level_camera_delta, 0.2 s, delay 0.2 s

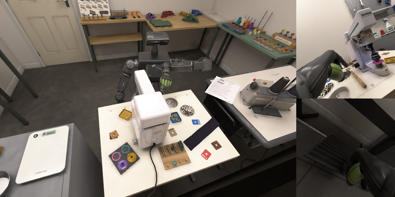R -60 1364 649, 13 99 -10, 26 -13 -96, 0, tips 21 44 80, 19 38 120, 6 44 74, -10 40 66, -22 39 60. L 120 648 688, -23 64 -73, -10 73 67, 4, tips 15 -33 125, 16 -61 126, 6 -44 74, -10 -40 66, -22 -39 60. Base. Camera 1515, 3 73 68, 100 -4 0

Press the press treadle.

R500488506501499502500t500500500i495525508m500500501r500500500l500500500 L500500499i500500500m500500500r500500500l500500500 B500500500
